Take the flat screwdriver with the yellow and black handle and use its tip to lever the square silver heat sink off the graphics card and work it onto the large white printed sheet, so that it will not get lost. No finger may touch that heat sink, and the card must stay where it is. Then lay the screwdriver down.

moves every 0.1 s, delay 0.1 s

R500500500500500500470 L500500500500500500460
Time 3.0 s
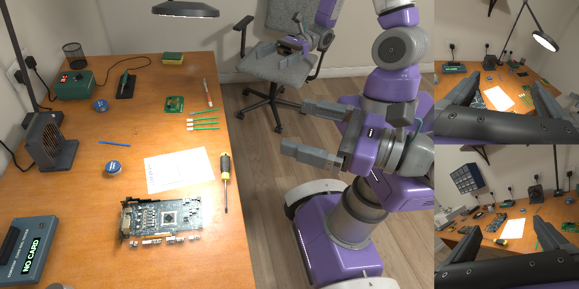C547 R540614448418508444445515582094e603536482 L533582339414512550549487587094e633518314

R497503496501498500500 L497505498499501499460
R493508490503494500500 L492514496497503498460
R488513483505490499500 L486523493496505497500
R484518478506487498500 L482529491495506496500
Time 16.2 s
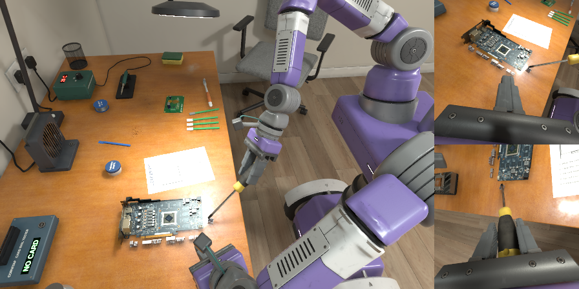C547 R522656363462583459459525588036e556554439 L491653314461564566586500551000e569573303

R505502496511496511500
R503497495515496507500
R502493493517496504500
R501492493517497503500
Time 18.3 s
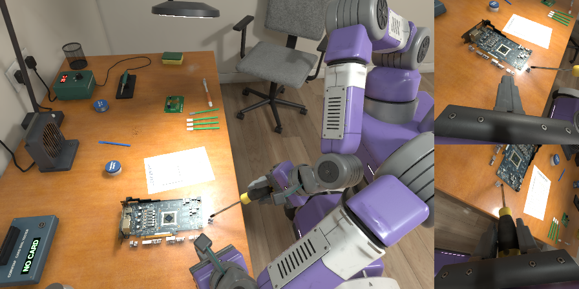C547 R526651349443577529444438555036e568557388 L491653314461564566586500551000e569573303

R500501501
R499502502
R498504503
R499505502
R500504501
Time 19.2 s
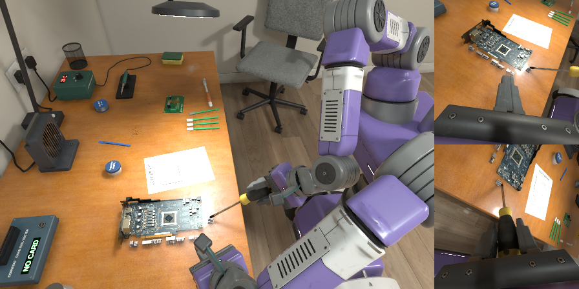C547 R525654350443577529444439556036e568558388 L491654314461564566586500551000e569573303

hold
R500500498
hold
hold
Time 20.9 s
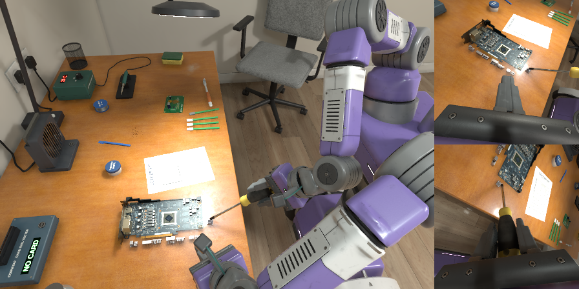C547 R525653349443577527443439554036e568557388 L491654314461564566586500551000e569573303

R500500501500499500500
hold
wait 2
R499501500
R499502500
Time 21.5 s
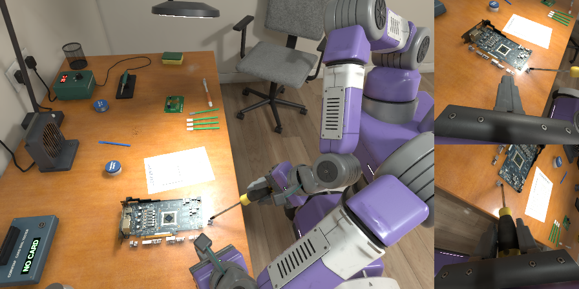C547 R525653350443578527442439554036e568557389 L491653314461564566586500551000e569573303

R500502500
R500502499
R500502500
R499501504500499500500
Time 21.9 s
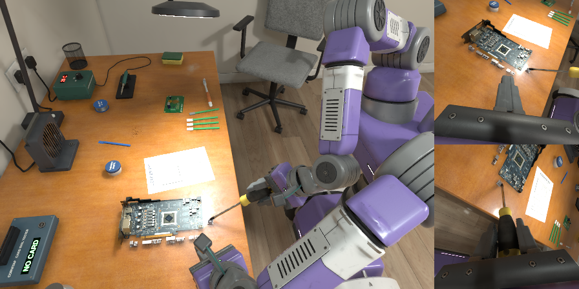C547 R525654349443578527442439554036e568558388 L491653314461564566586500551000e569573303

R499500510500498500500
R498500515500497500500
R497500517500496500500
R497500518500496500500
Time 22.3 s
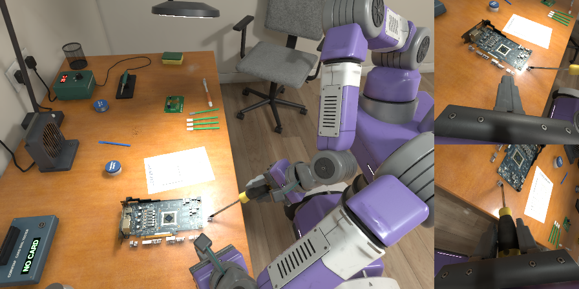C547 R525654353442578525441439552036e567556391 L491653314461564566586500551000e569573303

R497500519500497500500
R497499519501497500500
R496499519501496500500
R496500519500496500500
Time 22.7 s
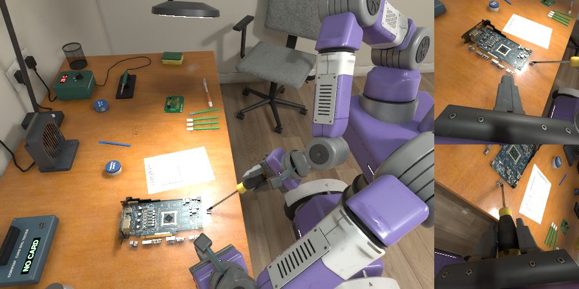C547 R523654362441577522438438548036e566551398 L491653314461564566586500551000e569573303

R497500519500496500500
R497500519500496500500
R497500519500496500500
R496500519500496500500
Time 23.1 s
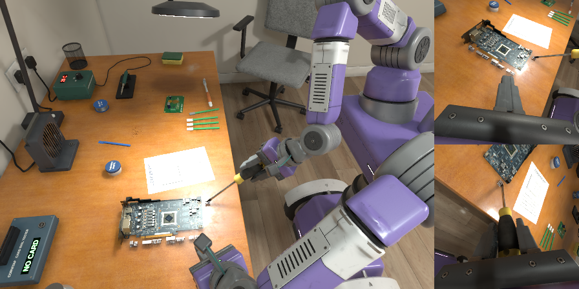C547 R521654370439577518435439544036e565548404 L491654314461564566586500551000e569573303

R496500519500496500500
R496500519500497500500
R496499519500497500500
R497500519500496500500
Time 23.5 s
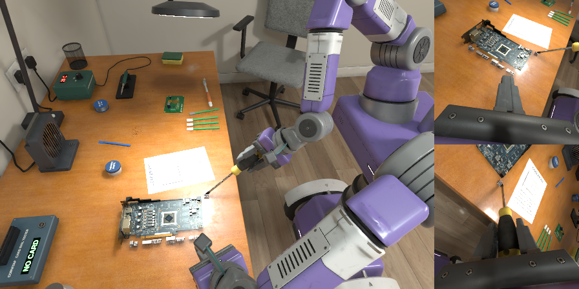C547 R520654377438577515433439541036e565546409 L491654314461564566586500551000e569573303

R496500519500496500500
R496500517500496500500
R497499516500497500500
R498500513500498500500
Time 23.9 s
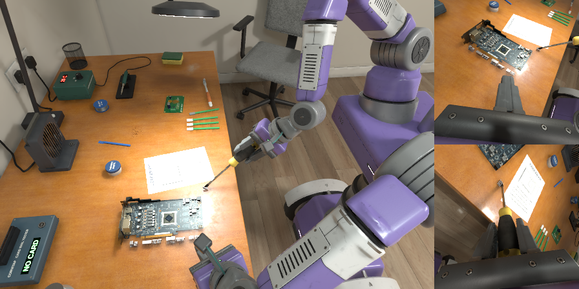C547 R518654385438578511430439537036e564544416 L491653314461564566586500551000e569573303

R498500510500498500500
hold
R499500502
R500500500
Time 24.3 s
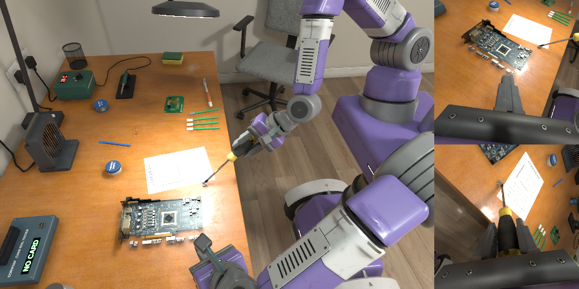C547 R517654389438578509429439535036e564543420 L491653314461564566586500551000e569573303

hold
hold
R500501500
R500502499
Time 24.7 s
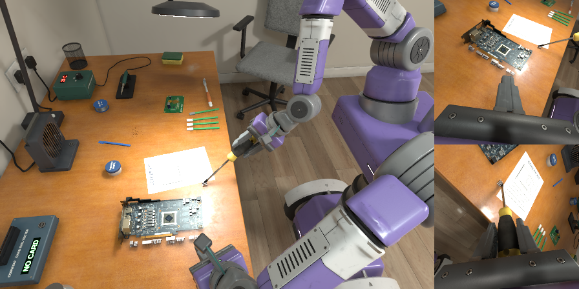C547 R517654389438578509429439535036e564543420 L491653314461564566586500551000e569573303

hold
R500502500
R500502502498499499500
R499503504496500498500
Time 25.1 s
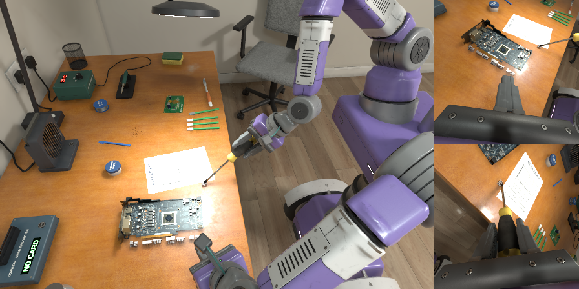C547 R517655389437577509430438535036e564544419 L491653314461564566586500551000e569573303

R499503505495500497500
R499502505495500498500
hold
R500501501499500499500
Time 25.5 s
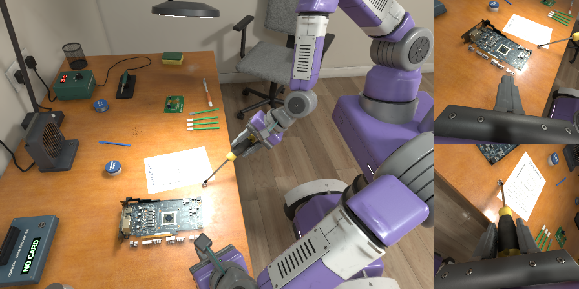C547 R517655391438579503428443540036e563544425 L491654314461564566586500551000e569573303

hold
hold
R500497500
R500494501
R498495506
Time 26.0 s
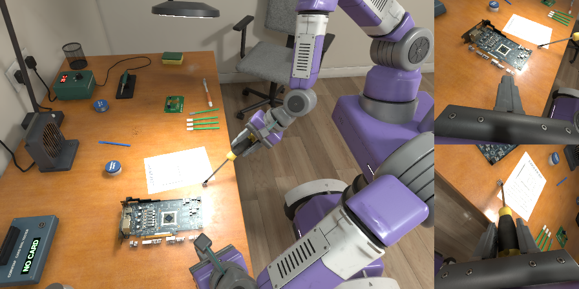C547 R517654391439579503428443540036e564543425 L491654314461564566586500551000e569573303

R497498511
R495499516
R494499518
R495500518
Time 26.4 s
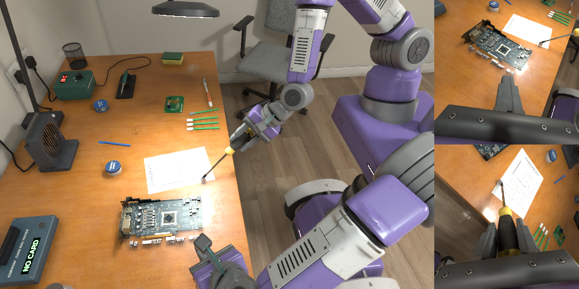C547 R515654396439579503428443540036e564542428 L491654314461564566586500551000e569573303

R496501516
R497502511
R499503505501500500500
R501501497505500502500
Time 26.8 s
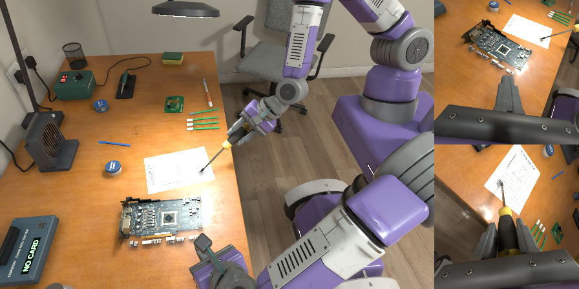C547 R514655402439579503428443539036e564542433 L491653314461564566586500551000e569573303

R502497491511500503500
R503496488514500504500
R504497488514500504500
R504499489513500504500
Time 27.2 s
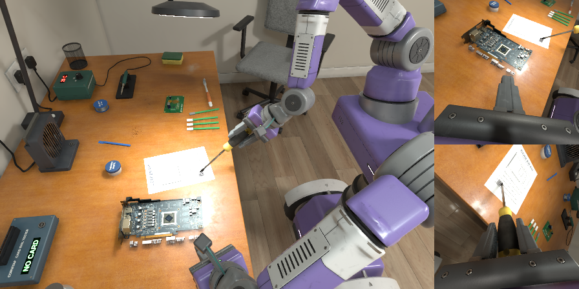C547 R515654398435574517431433528036e564543420 L491654314461564566586500551000e569573303

R503499488513500504500
R503499488514500504500
R503499488513500503500
R502499493508500502500
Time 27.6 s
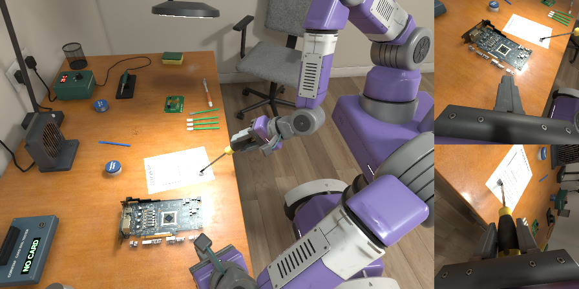C547 R516653394432567529435426516036e564546410 L491654314461564566586500551000e569573303

R500497498
R500494500
R500492500
hold
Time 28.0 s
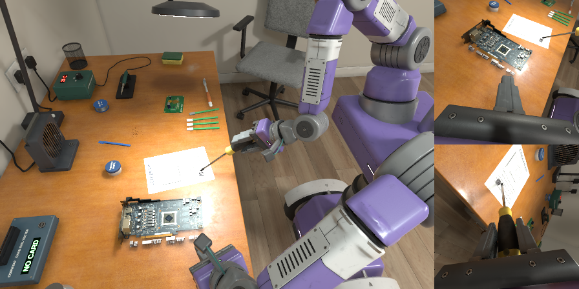C547 R516652392431565532435425513036e565547406 L491653314461564566586500551000e569573303

R500498500
hold
hold
R500491501498499499500 L505497496
R500483502495497498500 L509492492
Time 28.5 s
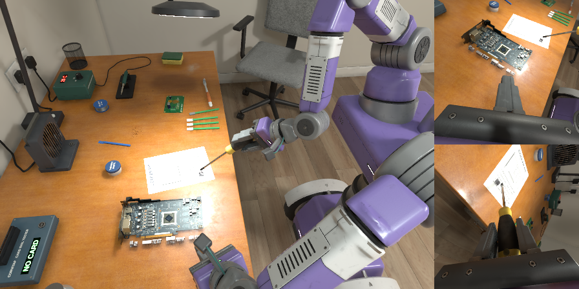C547 R517651392431565532435425513036e566546406 L491653314461564566586500551000e569573303

R499486503491495496500 L514488488
R499493504488493494500 L517486486
R498498505486492493500 L518485484
R497499504486492492500 L518484485
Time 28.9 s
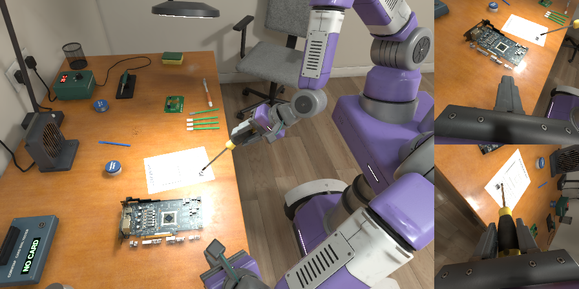C547 R516646394434573516429432517036e569539417 L497648308461564566586500551000e572567301

R497500504486492492500 L518485485
R497501503486492493500 L518485485
R496503503485492493500 L517485485
R495505502485492493500 L517485485
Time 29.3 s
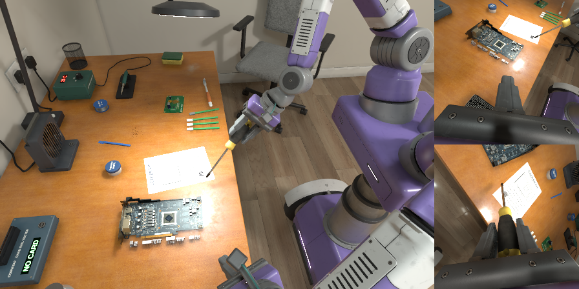C547 R515646395444582490418446522036e570536436 L506641301461564566586500551000e579559297

R495506502486492493500 L518485484
R495506501486492493500 L518485484
R495508500486492493500 L517486486
R494510499486492492500 L515487488
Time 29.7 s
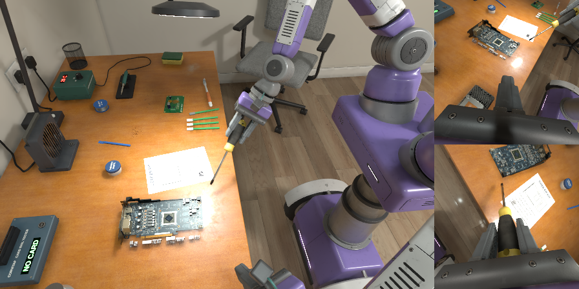C547 R513649396455583466411460521036e568541449 L514635295461564566586500551000e584554295

R494510498485492492500 L512490490
R494511497485492493500 L509492492
R494512497486492493500 L505496496
R494513495486492493500
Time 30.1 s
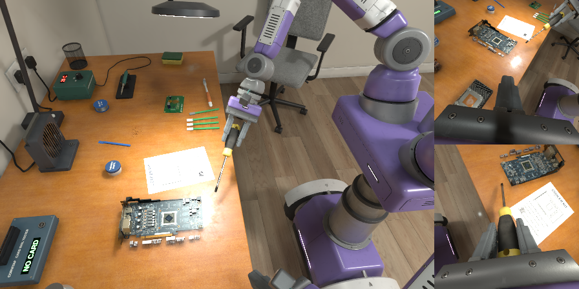C547 R510654395470578445405475516036e564553461 L518631292461564566586500551000e587552295

R494514493485492493500
R494516493485492493500
R495516492486493493500
R495516490486493493500
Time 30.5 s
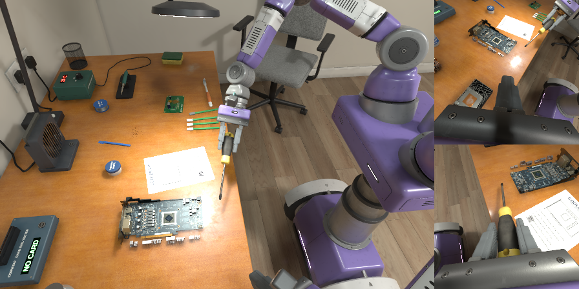C547 R508661392486567427401489509036e558568466 L518631292461564566586500551000e587552295

R495517488486492493500
R496519489487493493500
R498523492491495495500
R499525496495498498500
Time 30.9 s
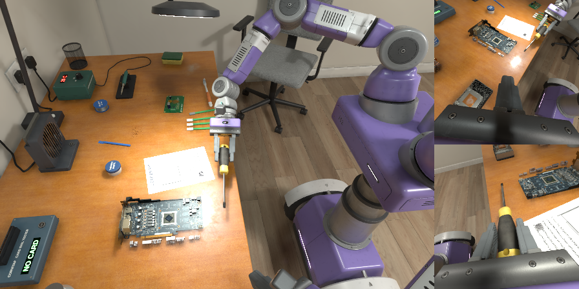C547 R506668388499554416400499501036e554582464 L517631292461564566586500551000e587552295

R500522498
R500516499499500500500
R500508500
hold
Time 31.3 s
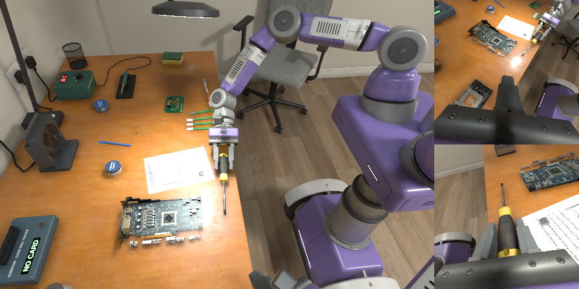C547 R506676387500552414400500499036e552592462 L517631292461564566586500551000e587552295

R500500500
hold
R500500500500500500528
hold
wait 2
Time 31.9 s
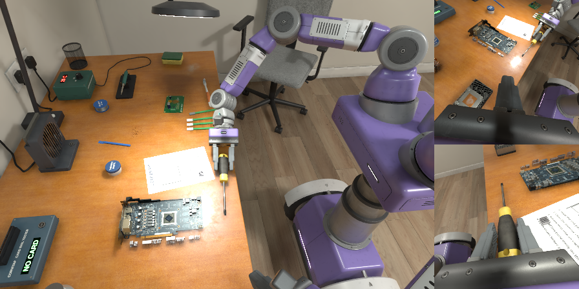C547 R506676387500552414400500499045e552593462 L517631292461564566586500551000e587552295

hold
hold
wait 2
R500491504
R501481509
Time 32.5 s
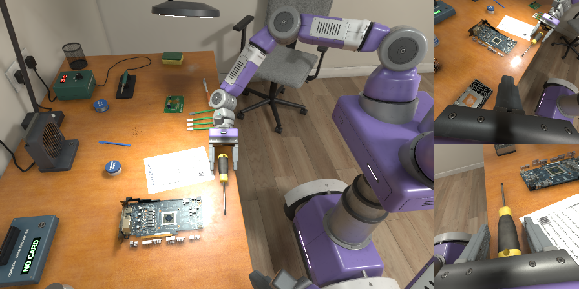C547 R506676387500552414400500499064e553592463 L517631292461564566586500551000e587552295

R502471515501500500500
R505466519502500499500
R508464520504500499500
R511465520505499500500
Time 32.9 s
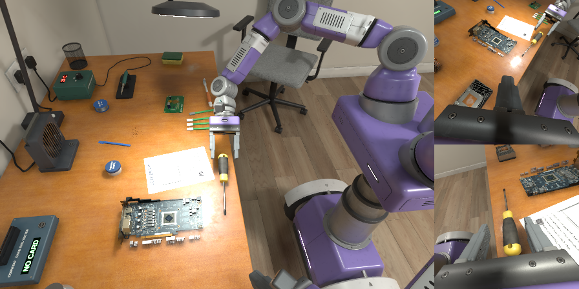C547 R507663394500553416400500500064e556578467 L517631292461564566586500551000e587552294

R512468518506499500500
R511473516505500500500
R509478512504500500500
R507483510503500500500
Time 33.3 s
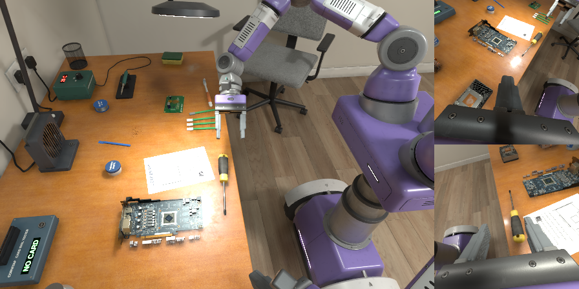C547 R511652400500559420400500499064e561565469 L518631292461564566586500551000e587552295

R504490505
R501497502
hold
hold
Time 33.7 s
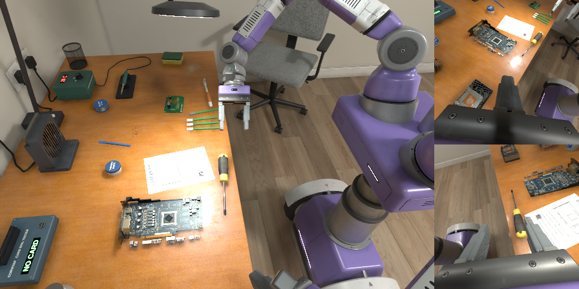C547 R513647403500562421400500500064e564560469 L518631292461564566586500551000e587552295

hold
hold
hold
hold
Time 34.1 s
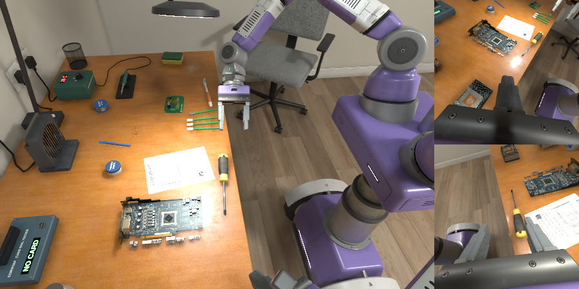C547 R513647403500561421400500499064e564560469 L518631292461564566586500551000e587552295

hold
hold
hold
hold
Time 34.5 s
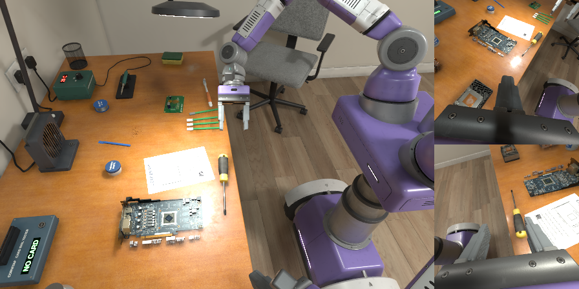C547 R513647403500561421400500499064e564560469 L518631292461564566586500551000e587552295

done
